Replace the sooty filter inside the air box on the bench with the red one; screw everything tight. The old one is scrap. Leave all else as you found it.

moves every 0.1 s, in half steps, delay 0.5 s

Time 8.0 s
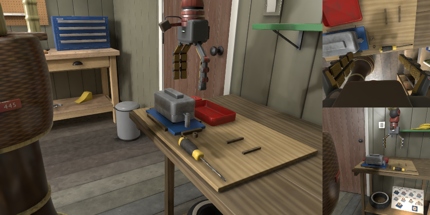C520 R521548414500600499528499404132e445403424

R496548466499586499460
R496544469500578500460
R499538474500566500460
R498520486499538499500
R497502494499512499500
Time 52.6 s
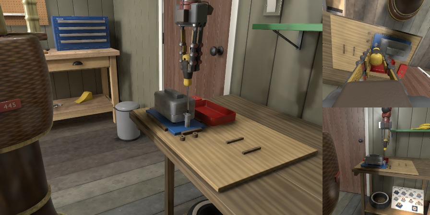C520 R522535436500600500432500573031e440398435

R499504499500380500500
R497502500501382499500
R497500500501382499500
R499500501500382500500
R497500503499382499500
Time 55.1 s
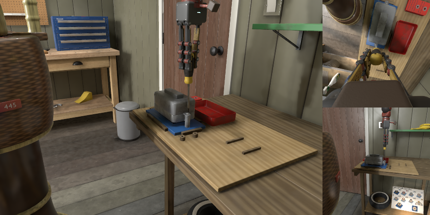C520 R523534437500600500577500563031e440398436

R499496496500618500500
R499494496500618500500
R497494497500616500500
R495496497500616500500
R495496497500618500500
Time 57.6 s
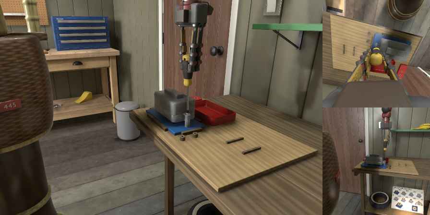C520 R522535436500600500432500574031e440399435

R499504499500380500500
R500504500500380500500
R499504499500382500500
R497504500500382497500
R497504500500380497500
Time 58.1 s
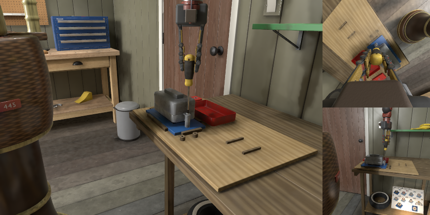C520 R522535435500600500400500505031e440399435

R497504503499380499500
R497504503499380499500
R497504503499380499500
R496504501500380500500
R496504501499380499500
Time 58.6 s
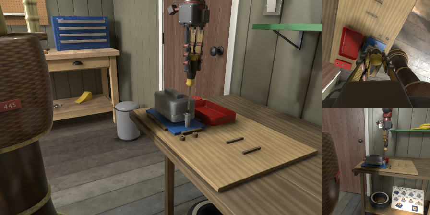C520 R523535435500600500449500414031e441400435

R494504503499380499500
R494504503499380499500
R493504501499380499500
R493504501500380497500
R492504500500380497500
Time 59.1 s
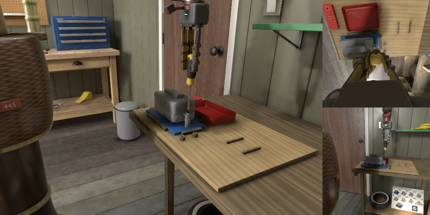C520 R524535436499600500554501416031e441400435

R493504498500380497500
R493502498500388497500
R494494500499428499500
R496486501497480497500
R499486501499542499500
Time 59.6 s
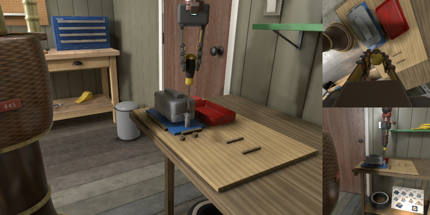C520 R523535437499600500600501509031e441400435

R500490500499592499500
R499498499500614500500
R500498497500616500500
R500496497500616500500
R499496499500618500500
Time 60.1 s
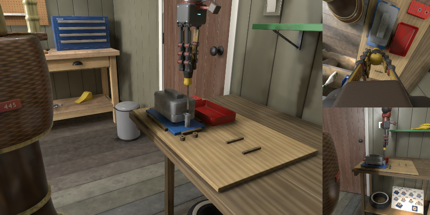C520 R522535437499600500568501573031e440399436

R499496499500618500500
R499496499500616500500
R497494497500616500500
R496496496500618500500
R496496496500618500500
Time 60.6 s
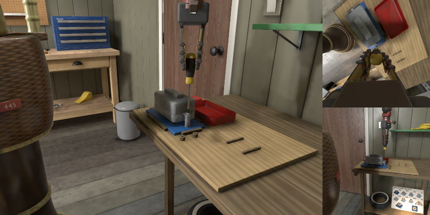C520 R523534437499600500599501484031e440399435

R496496496499618501500
R495494497499618501500
R495496497500618500500
R493496498499618499500
R493496498500616500500
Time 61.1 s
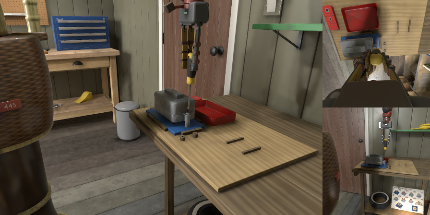C520 R523534436500600500531500405031e440399435

R493494501500616500500
R493496501500618500500
R493496501500618500500
R493496501500618500500
R496494501499618499500
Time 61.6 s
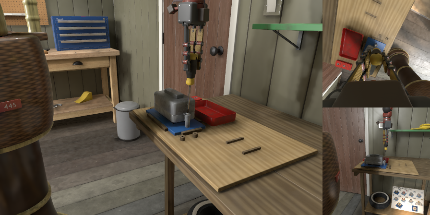C520 R523535435500600500430500429031e440399435

R496496504499608499500
R496502504500568500500
R496508501500526500500
R497506500
hold
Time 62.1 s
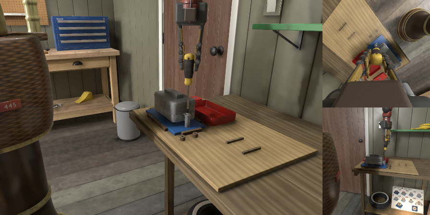C520 R522535435500600500404500529031e439398435

hold
R497504497500450500500
R497504497501402499500
R497504497501382499500
R499504499501382499500
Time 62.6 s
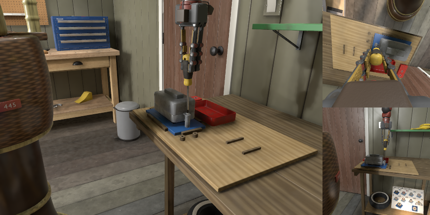C520 R522535436500600500432500574031e440399435

R499504499500380500500
R497504500501380499500
R497504500500380497500
R497504500501380499500
R499504501500380500500
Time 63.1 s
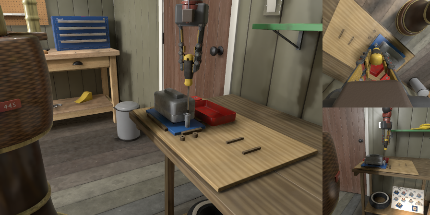C520 R522535435500600500404500526031e440399435

R499504501500380500500
R497504503500380497500
R496504501500380497500
R496504501501380499500
R496504501500380500500
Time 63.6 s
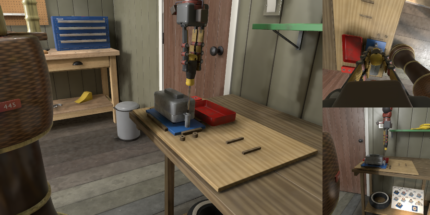C520 R523535435500600500432500426031e441400435

R494504503499380499500
R494504503499380499500
R493504501499380499500
R493504501499380499500
R493504501500380497500
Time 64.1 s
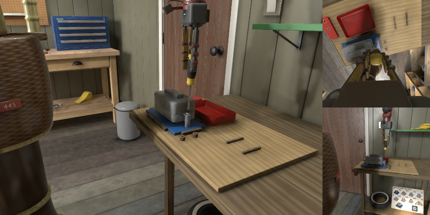C520 R524535436500600501534501406031e441400435

R494504500500380497500
R493504498500380497500
R494502500500388497500
R494494500499428496500
R496486501499480496500
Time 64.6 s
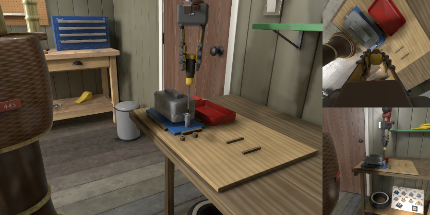C520 R523535437499600501599501487031e441400435

R497486500500542497500
R500490500499592499500
R499498499500614500500
R500498500500616500500
R499498499500616500500
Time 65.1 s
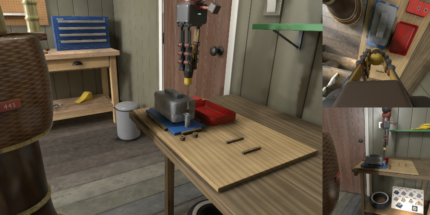C520 R522535437499600500568501573031e440400435

R499496499500618500500
R500496497500618500500
R499496496500618500500
R496496496500616500500
R496494496500616500500
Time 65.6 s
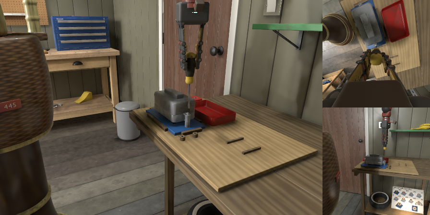C520 R523534437500600500600500506031e440399435

R495494497500618500500
R496496498500618500500
R496496498500618500500
R495496497500618500500
R495496497500618500500
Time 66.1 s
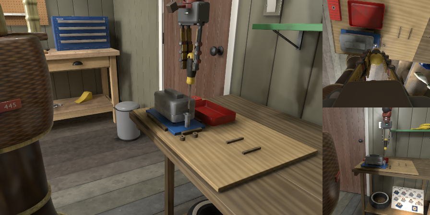C520 R524534436500600500551500414031e440399435

R493496498500616500500
R492496500500616500500
R493494501500618500500
R493496501500618500500
R494496503500618500500
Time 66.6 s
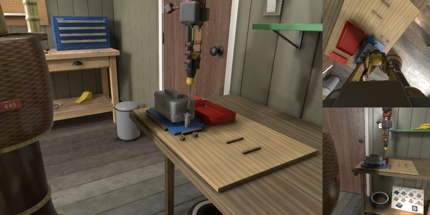C520 R523534435500600500447500415031e440399435

R494496503500618500500
R496496501499610499500
R496502501499568499500
R496508501500524500500
hold
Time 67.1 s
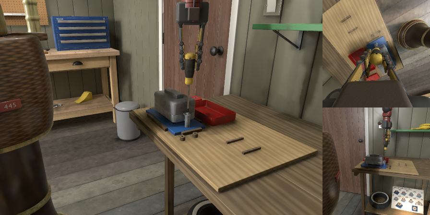C520 R522534435500600500400500508031e439398435

hold
hold
R497504500501452499500
R497504497501404499500
R497504497501382499500
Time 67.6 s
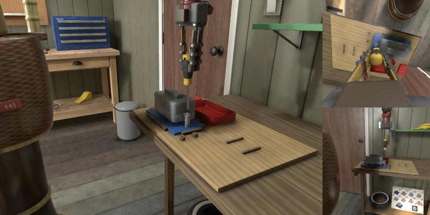C520 R522535436500600500432500573031e440399435

R497504497501380499500
R499504499500380497500
R499504499499380499500
R500504500499380499500
R500504500500380500500
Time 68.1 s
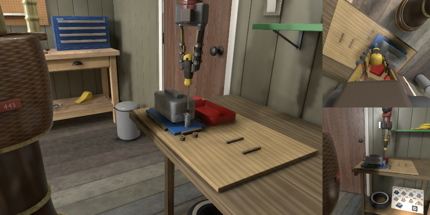C520 R522535435499600500407499537031e440399435

R499504501500380500500
R497504500501380499500
R496504501500380497500
R497504503499382499500
R497504503499380499500
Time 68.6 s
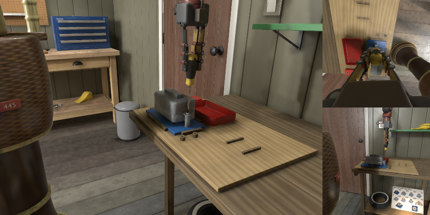C520 R523535435500600500425500434031e440400435

R496504501499380499500
R494504503499380499500
R494504503499380499500
R493504501499380499500
R494504500499380499500
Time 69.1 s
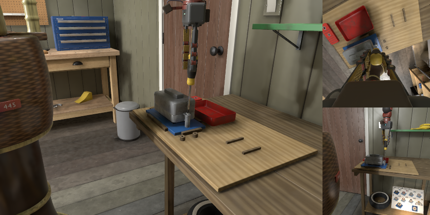C520 R524535436500600500523500403031e441400435

R494504500499380499500
R494504500497380497500
R492504500499380496500
R493502498499388496500
R494494500500428497500
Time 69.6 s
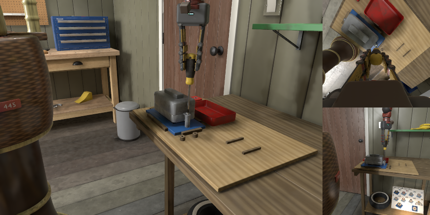C520 R523535437499600501597501476031e441400435

R497486500499480499500
R497486500499542499500
R497490500500590497500
R497498500500612500500
R500498500500618500500
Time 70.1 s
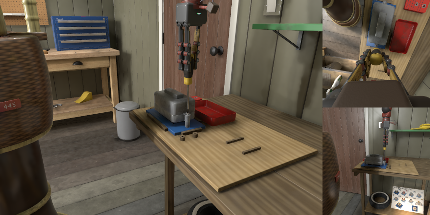C520 R522535437499600500571501571031e440400435

R501498499500618500500
R500496497500618500500
R499494496500618500500
R497496497500616500500
R497496497500616500500
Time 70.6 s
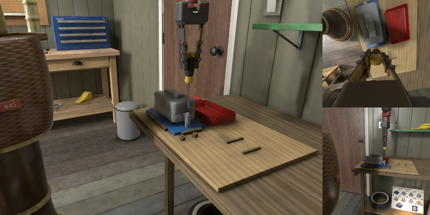C520 R523534437500600500599500517031e439398436

R497496497500618500500
R497494497500618500500
R496496496500618500500
R495496497500618500500
R495496497500618500500
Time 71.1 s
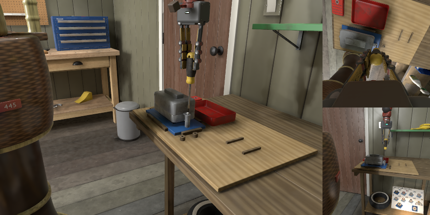C520 R523534436500600500560500420031e440399435

R493494498500616500500
R493496498500616500500
R493496498500618500500
R492496500500618500500
R493496501500618500500
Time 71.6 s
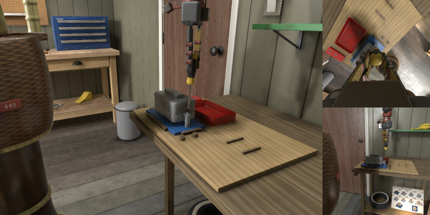C520 R523534435500600500457500410031e440399435

R494496503500618500500
R494494503500616500500
R494496503500608500500
R496502501500570500500
R496508501
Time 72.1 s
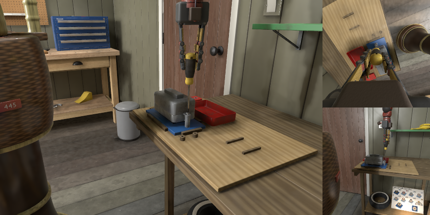C520 R522534435500600500400500497031e439398435

R497506500
R496504501500500500500
hold
hold
R496504498500450500500
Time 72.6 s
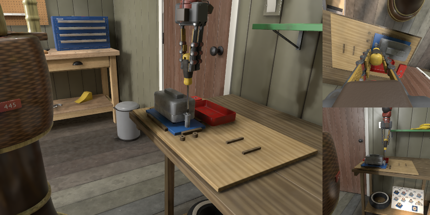C520 R522535436500600500432500573031e439398435

R497504497501402499500
R497504497501382499500
R499504499501382499500
R499504499499380499500
R499504499500380497500
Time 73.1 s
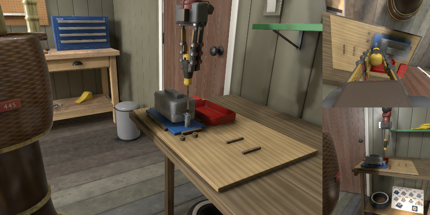C520 R522535436499600500430500571031e440399435

R499504499501380499500
R500504500500380500500
R499504501499380499500
R497504503500380497500
R496504501501380499500
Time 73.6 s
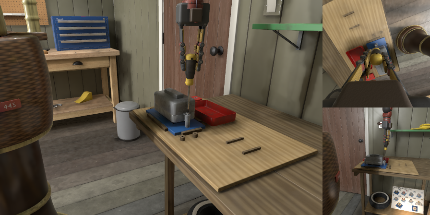C520 R523535435499600500404499472031e440400435

R496504501500380500500
R497504503499380499500
R497504503499380499500
R496504501499380499500
R494504503499380499500
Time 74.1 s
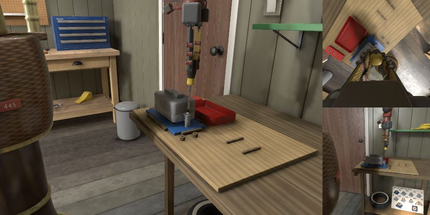C520 R524535436500600500480500402031e440400435

R493504501499380499500
R493504501500380497500
R493504501500380497500
R493504501499380496500
R494504500499380496500
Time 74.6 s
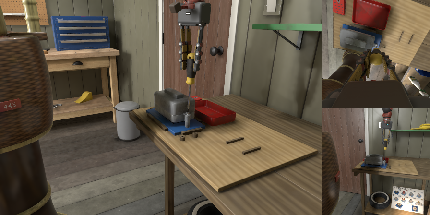C520 R524535436499600501578501437031e441400435

R494502500500388497500
R496494498500428497500
R496486498500480497500
R497486500499542496500
R499490501499590499500
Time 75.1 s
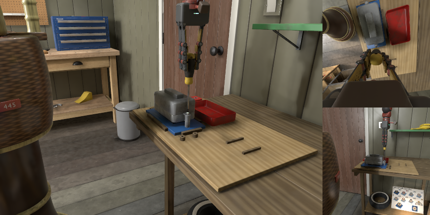C520 R523535437499600501592501540031e440400435

R497498500500612500500
R501498499500618500500
R501498499500618500500
R499496499499618501500
R497496497499616501500
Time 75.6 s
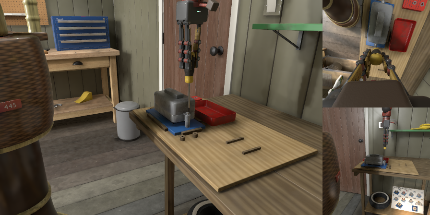C520 R523534437500600500583500556031e439398435

R497496497500616500500
R497496497500618500500
R497496497500618500500
R497494497500618500500
R496494496500618500500
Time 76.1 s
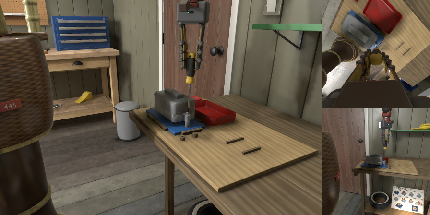C520 R523534436499600500588500453031e440399435

R495494497500618500500
R493496498500616500500
R493496498500616500500
R493496498500618500500
R493496498500618500500
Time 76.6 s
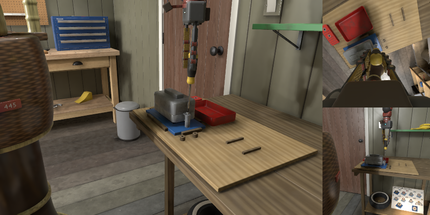C520 R524534436499600500499500400031e440399435

R493496501499618501500
R493496501499618501500
R494496503499616499500
R494496503499616499500
R494496503500610500500
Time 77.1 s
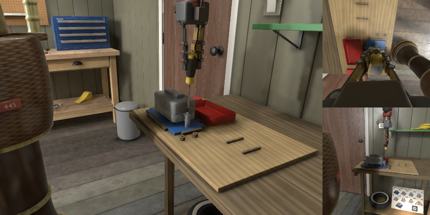C520 R523534435500600500411500455031e439399435

R496502501500570500500
R497508500
R497506500500504500500
hold
hold
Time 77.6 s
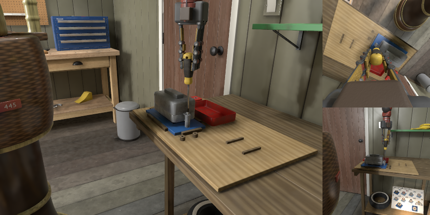C520 R522534436500600500418500558031e439398435

R496504498501450499500
R497504497501402499500
R497504497501382499500
R499504499501382499500
R499504499501380499500
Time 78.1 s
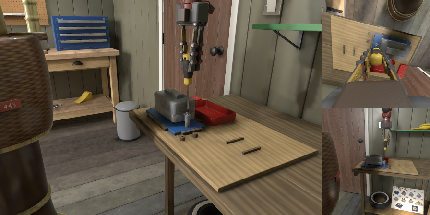C520 R522535436499600500432500574031e440399435

R499504499501380499500
R497504500501380499500
R499504501499380499500
R499504501499380499500
R499504501500380500500
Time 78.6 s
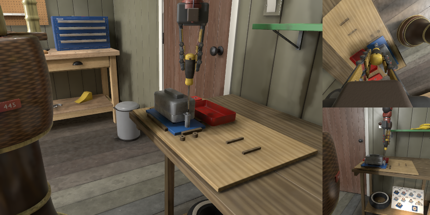C520 R523535435499600500400499494031e440399435

R497504500500380500500
R496504501500380500500
R494504503499380499500
R494504503499380499500
R494504503499380499500
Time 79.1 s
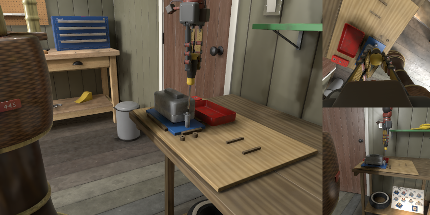C520 R524535435500600500460500409031e440400435

R494504503499380499500
R493504501499380499500
R493504501499380499500
R493504501500380497500
R492504500500380497500
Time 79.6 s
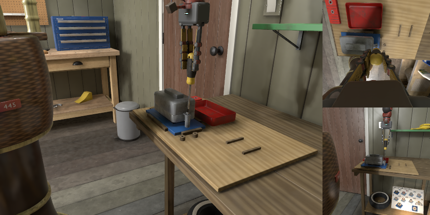C520 R524535436500600501563501422031e441400435

R493504498500380497500
R493504498500388497500
R494504500499430499500
R496504501497472497500
Re510498502
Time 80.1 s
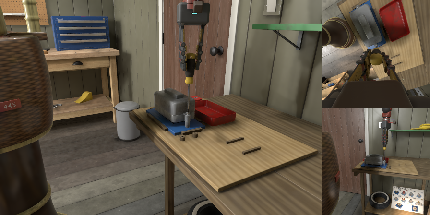C520 R523535437499600501598501520031e440400435

R496504498500498497500
hold
hold
R497486500501506499507
R497470500501520499500
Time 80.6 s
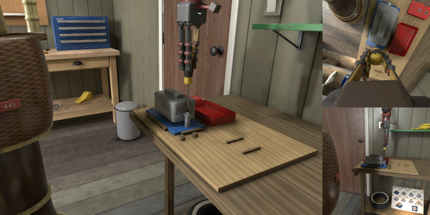C520 R522535437499600500567501574031e440400436

R496458493507554502500
R495460483511588503500
R499484463515604502500
R503506446517606498500
R505520439517606495500
